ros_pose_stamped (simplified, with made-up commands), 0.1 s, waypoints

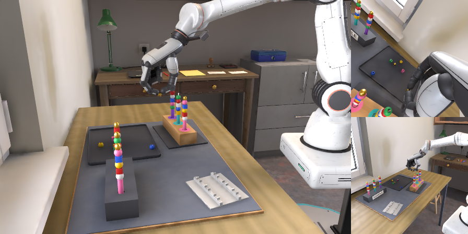R 661 -20 158, 2 0 -100, 94 34 2, 0, tips 24 52 155, 26 78 157, 10 63 90, -14 59 81, -31 59 73. Base. Camera 623 981 427, -2 -94 -33, -100 2 0
pose: {position: {x: 0.6608, y: -0.0195, z: 0.1578}, orientation: {x: 0.572, y: 0.820, z: 0.006, w: 0.009}}
gripper: {position: 0.0000}
thumb: {thumb_x: 0.0242, thumb_y: 0.0517, thumb_z: 0.1549}
index: {index_x: 0.0260, index_y: 0.0784, index_z: 0.1566}
middle: {middle_x: 0.0096, middle_y: 0.0629, middle_z: 0.0899}
ring: {ring_x: -0.0139, ring_y: 0.0594, ring_z: 0.0806}
little: {little_x: -0.0310, little_y: 0.0590, little_z: 0.0728}
base: {forward: 0.0000, left: 0.0000, turn_left: 0.000}

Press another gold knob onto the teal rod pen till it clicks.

pose: {position: {x: 0.6007, y: -0.0189, z: 0.1837}, orientation: {x: 0.563, y: 0.826, z: 0.001, w: 0.002}}
thumb: {thumb_x: 0.0253, thumb_y: 0.0586, thumb_z: 0.1518}
index: {index_x: 0.0268, index_y: 0.0726, index_z: 0.1538}
middle: {middle_x: 0.0096, middle_y: 0.0638, middle_z: 0.0893}
ring: {ring_x: -0.0148, ring_y: 0.0609, ring_z: 0.0800}
little: {little_x: -0.0305, little_y: 0.0590, little_z: 0.0727}
base: {forward: -0.0005, left: 0.0000, turn_left: 0.000}
